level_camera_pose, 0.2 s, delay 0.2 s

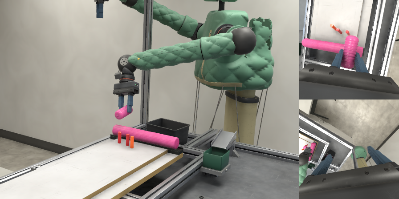R -265 -5 2037, 0 100 0, -24 0 97, 110. L -90 392 1577, 0 91 -42, -80 25 54, 35. Camera 640, 1 21 98, 100 -4 0
R434499759500600500476500597110 L478598644500591458420525554035

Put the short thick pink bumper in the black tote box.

L497600659505596472421521557032
